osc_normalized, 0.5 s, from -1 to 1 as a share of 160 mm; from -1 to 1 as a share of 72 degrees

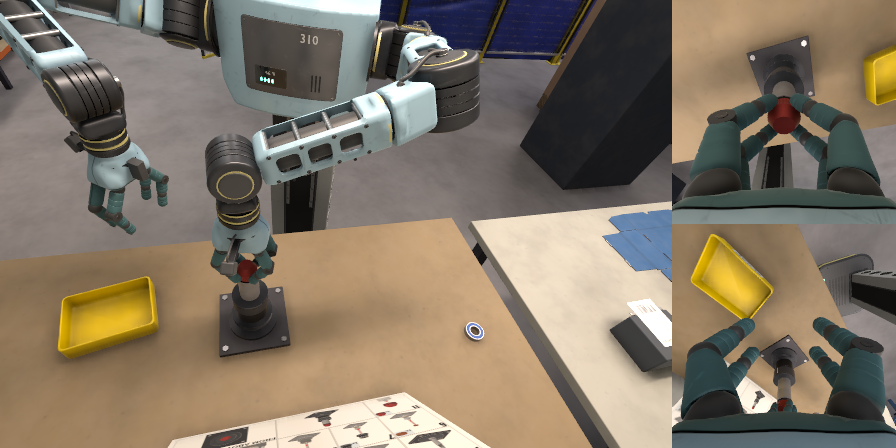R 423 -212 1081, 0 0 -100, -96 27 0, 59, tips 19 -38 131, 19 38 131, -19 38 131, -19 -38 131. L 483 1 1043, 0 0 -100, 10 -100 0, 11, tips 19 14 130, 19 -14 130, -19 -13 130, -19 14 130. Base. Camera 814 144 1544, -69 0 -73, -12 99 11

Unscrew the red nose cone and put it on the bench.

[0.000, 0.000, 0.000, 0.000, 0.000, 0.000, -0.07, 0.000, 0.000, 0.000, 0.000, 0.000, 0.000, 0.000, 0.000, 0.000, 0.000, 0.000, 0.000, -0.001, -0.001, 0.001, 0.000, 0.001, 0.831, 1.00, 0.000, 0.000, 0.000, 0.000, 0.000, 0.000, 0.000, 0.000, 0.000, 0.000, 0.000, 0.000, 0.000, 0.000, 0.000]
